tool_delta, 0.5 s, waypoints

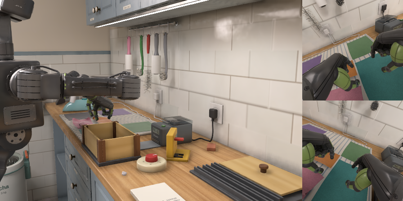R -234 321 1394, -15 94 31, 90 0 43, 28, tips 14 17 124, 15 76 125, 6 43 74, -10 40 66, -21 39 60. L -277 321 1482, 14 94 -30, -90 -1 -43, 27, tips 15 -18 124, 15 -76 125, 7 -43 74, -10 -40 66, -21 -39 59. Base. Camera 406, 0 17 99, 100 1 0

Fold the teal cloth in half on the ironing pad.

R445490489500500501501t500500500i500500500m500500500r500501499l500500500 L548509525500500501501t500500500i500500500m500500500r500500500l501500499 B500500500
